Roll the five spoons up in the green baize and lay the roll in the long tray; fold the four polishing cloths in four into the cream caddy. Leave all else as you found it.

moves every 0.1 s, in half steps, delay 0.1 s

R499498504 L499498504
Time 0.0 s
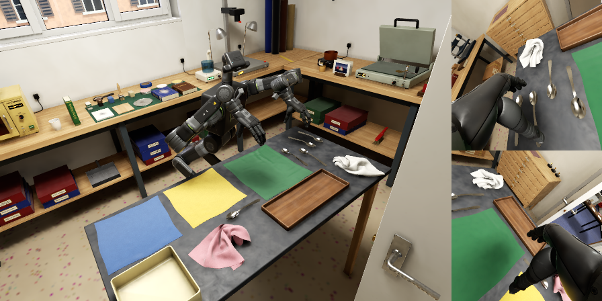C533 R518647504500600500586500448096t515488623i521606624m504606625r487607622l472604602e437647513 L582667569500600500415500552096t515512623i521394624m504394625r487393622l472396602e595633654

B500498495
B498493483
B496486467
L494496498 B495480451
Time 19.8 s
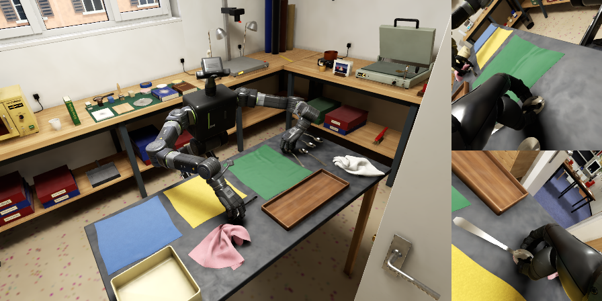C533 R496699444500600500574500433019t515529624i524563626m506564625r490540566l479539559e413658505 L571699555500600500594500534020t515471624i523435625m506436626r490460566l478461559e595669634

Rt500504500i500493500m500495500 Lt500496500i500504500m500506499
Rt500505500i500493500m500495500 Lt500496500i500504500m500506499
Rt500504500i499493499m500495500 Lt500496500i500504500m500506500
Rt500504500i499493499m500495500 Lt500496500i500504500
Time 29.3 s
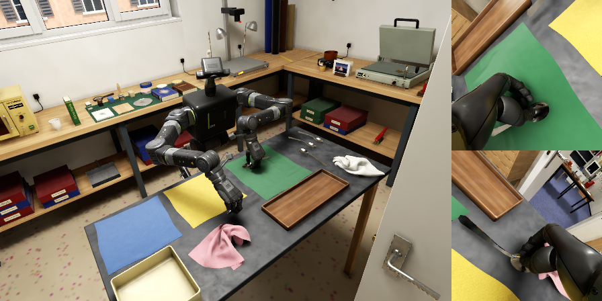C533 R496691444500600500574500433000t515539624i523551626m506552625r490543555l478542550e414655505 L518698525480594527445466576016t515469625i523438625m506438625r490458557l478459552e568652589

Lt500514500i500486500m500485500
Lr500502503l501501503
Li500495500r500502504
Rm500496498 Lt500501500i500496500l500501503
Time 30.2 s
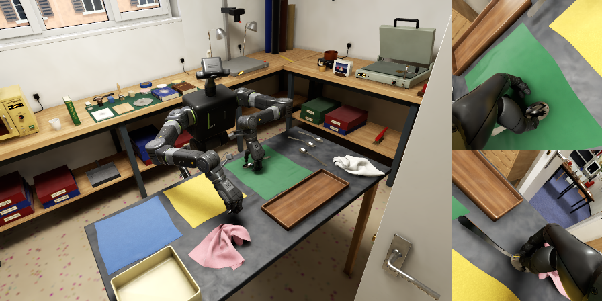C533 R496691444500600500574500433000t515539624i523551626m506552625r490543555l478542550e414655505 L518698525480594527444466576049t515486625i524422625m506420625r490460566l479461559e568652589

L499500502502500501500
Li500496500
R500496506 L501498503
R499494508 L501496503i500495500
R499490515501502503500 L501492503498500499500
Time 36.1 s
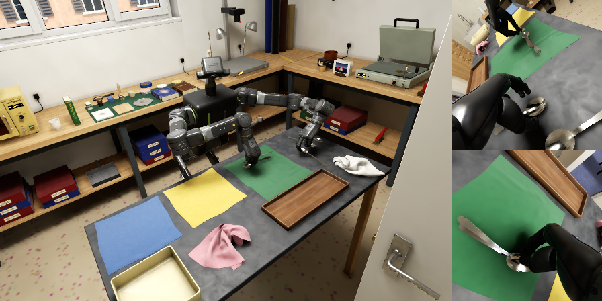C533 R518691524480594527556534424000t515540625i523551626m506552625r490543555l478542550e439647506 L591694552500600500583500555050t515486625i524421626m506420625r490460566l479461559e595665634

hold
L497496501
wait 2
R497500501 L497498501
R497502501 L497502501
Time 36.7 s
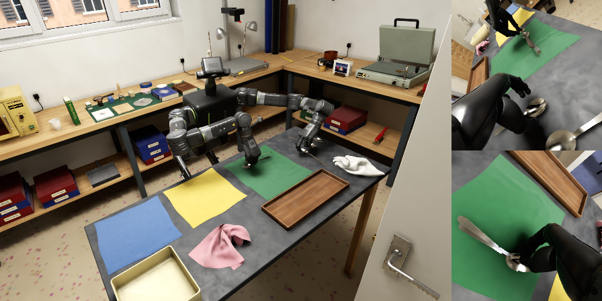C533 R518691524480594527556534424000t515540625i523551626m506552625r490543555l478542550e438647506 L591694552500600500583500555050t515486625i524421626m506420625r490460566l479461559e595665634

R496506500 L497506501
R495510502 L497510501
R495514502 L498512499
R494516504 L500514500
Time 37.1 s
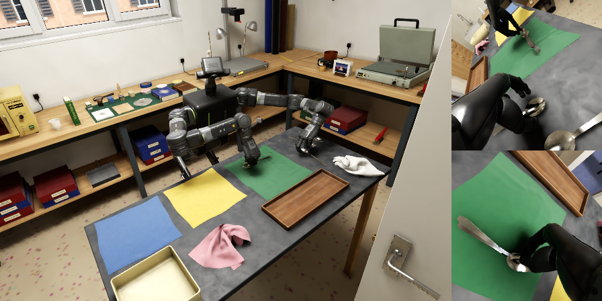C533 R518693524480594527556534424000t515540625i523551626m506552625r490543555l478542550e438648506 L591696552500600500583500555050t515486625i524421626m506420625r490460566l479461559e595666634

R495516502 L499514502
R495514502 L497512501
R497510503 L497506501
R497506503 L498504499
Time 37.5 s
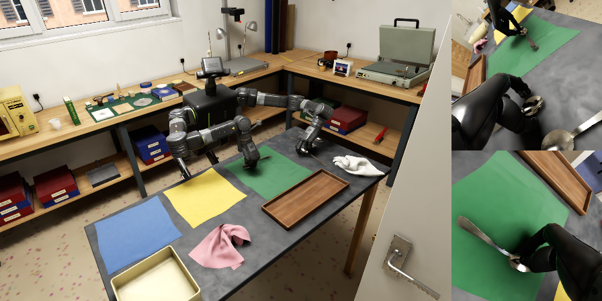C533 R517696525480594527555534424000t515540625i523551626m506552625r490543555l478542550e438649505 L591699552500600500583500555050t515486625i524421626m506420625r490460566l479461559e595667635

hold
hold
hold
Rt503513495i498492497m499496499 Lt500497500i500503500m500503500
Rt501505499i500497499m500499500 Lt500495500i500505500m500505500
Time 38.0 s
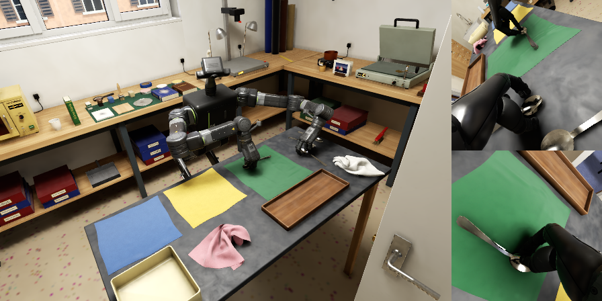C533 R517697525480594527556534424000t515540625i523551626m506552625r490543555l478542550e438650505 L591700552500600500583500555049t515485625i524421626m506421625r490460566l479461559e595667635

Rt500499500i500501500m500501500 Li500505500
Rt500499500i500501500 Lt500495500i500505500m500505500
Rt500499500i500502500m500502500 Lt500496500i500506500m500505500
Rt500498500i500502500m500503500 Lt500496500i500506500m500505500
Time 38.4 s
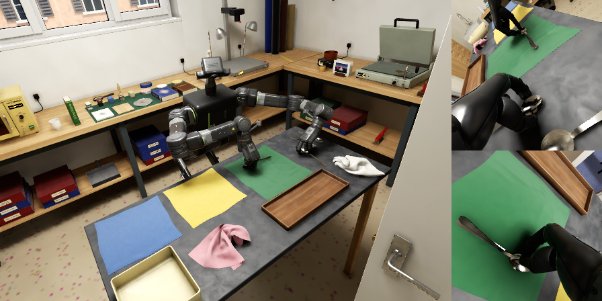C533 R517697525480594527556534424001t515538625i524553626m506554625r490543555l478542550e437650505 L591700552500600500583500555037t515480625i524428626m506427625r490460566l479461559e595667635

Rt500495499i500508500m500506500r500499502l500499501 Lt500496500i500506500m500505500
Rt500490499i499512499m500511500l501497503 Lt500500499i500501500m500505500
Rt500490499i500513499m500511500r500499505l500499504 Lm500505500
Rr500499504l501499503 Lt500497499i500503499m500500499
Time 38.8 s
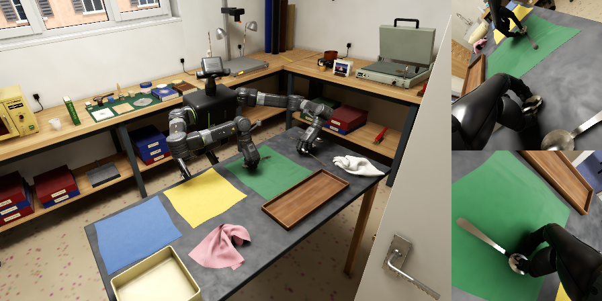C533 R517697525480594527556534424019t515530624i523563625m506564625r490542558l478539553e437650505 L591700552500600500583500555034t515480624i524430626m506432625r490460566l479461559e595667635

Ri500504500r500499507l501500506 Lt500489499i499506499m500502499r500500499l500500499
Lt501483497i499509498m500504498r500500497l500500497
Rr500499505 Lt502480496i499510498m500507498l501500497
Rl500500502 Lr500500497
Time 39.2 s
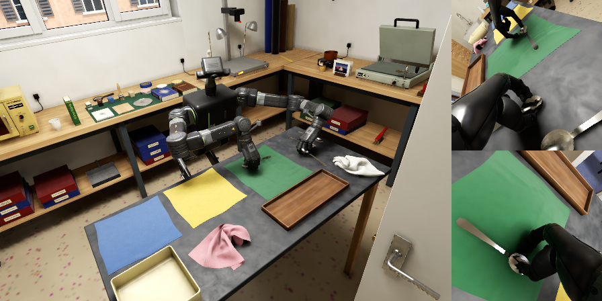C533 R517697525480594527556534424026t515526624i523567625m506567625r490540564l479539558e437650505 L591699552500600500583500555030t515477624i524431626m507432625r490460564l478461558e595667635

Li499508498m499506498r500500497l501499498
Lt500494499i499505499m499505499l500500498
Lt498512504i501495502m500496503r500500499l500500499
Lt498508504i501499502m501500503r500500505l500501504
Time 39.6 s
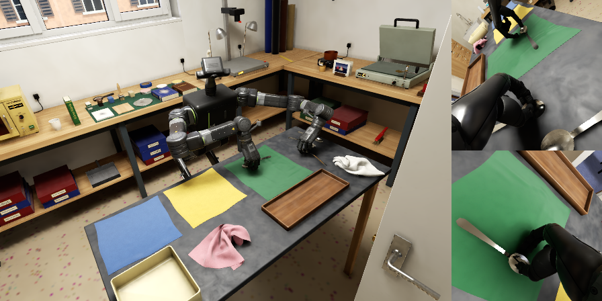C533 R517697525480594527556534424026t515526624i523567625m506567625r490540566l479539560e437650505 L591700552500600500583500555004t517460621i523442624m506440623r491460561l479460555e595667635

Lt498510503i501494502m501501502
Lm500505500
Lt500503500i500497500m500505500
Lm500505500
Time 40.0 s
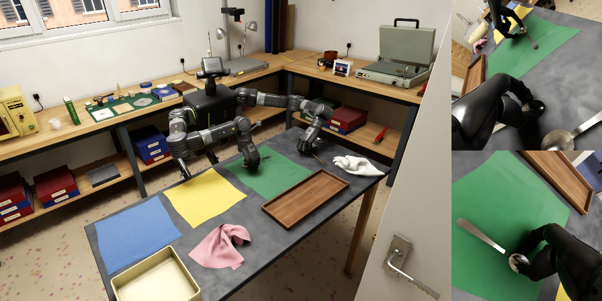C533 R517697525480594527556534424026t515526624i523567625m506567625r490540566l479539560e437650505 L591700552500600500583500555015t515469624i524436626m506442625r491460566l479461559e595667635

Lm500505500
Lm500505500
Lt500498500i500501500m500501499
Lt501491498i499505499m499503498r499500499l500500499
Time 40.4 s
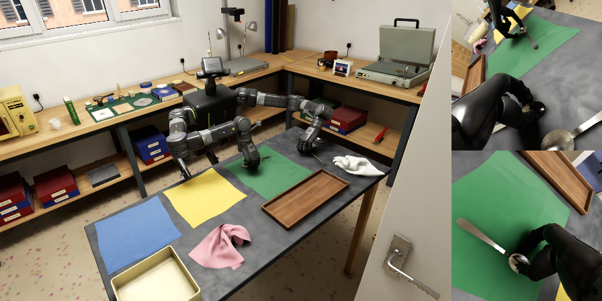C533 R517697525480594527556534424026t515526624i523567625m506567625r490540566l479539560e438650505 L591700552500600500583500555013t515470624i524436625m507447625r491460566l479461559e595667635

Lt501484496i499508498m499505497r500500497l500500497
Lt500497501i500504500m500503501r500500501l500500501
Lt499500502i501502501m500498501
Lt499506501i501501501l500500502
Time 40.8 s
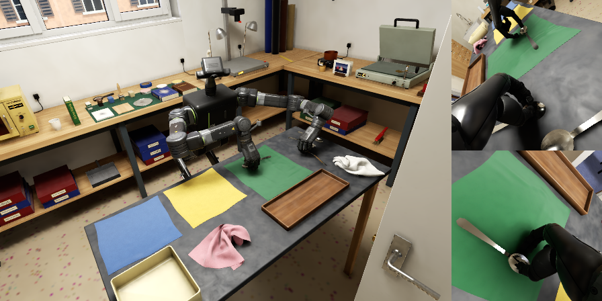C533 R517697525480594527556534424026t515526624i523567625m506567625r490540566l479539560e438650505 L591699552500600500583500555003t516463623i523442625m506447626r490460565l479461558e595667635

Li500504500
Lt500504500i500505500
Li500505500
Li500505500
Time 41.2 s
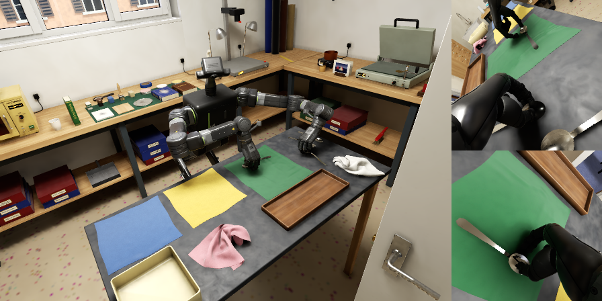C533 R517697525480594527556534424026t515526624i523567625m506567625r490540566l479539560e438650505 L591700551500600500583500555007t515468624i524446626m506445625r490460566l479461560e595667634

Lt500493499i499502499m500504499r500500499l500500499
Lt501486496i498504497m500507497r500500497l501500497
Lt502481494i498506497m500509496
Lr500500497
